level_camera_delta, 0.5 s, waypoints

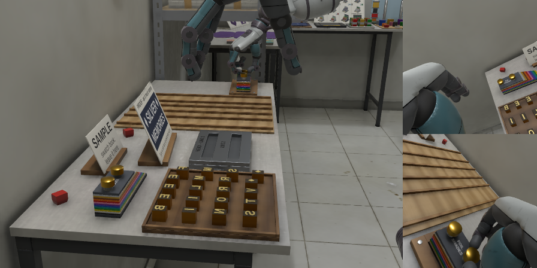R 152 351 1639, -2 100 0, -90 -2 -43, 12, tips 24 34 133, 26 77 135, 9 55 92. L 61 124 645, 0 100 0, 100 0 5, 119, tips 22 14 152, 30 -130 154, 6 -130 154. Base. Camera 415, 0 34 94, 100 0 0

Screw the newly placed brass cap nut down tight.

R503500499499559499488t501510497i501492496m500499492 L501500500500500500500 B500500500
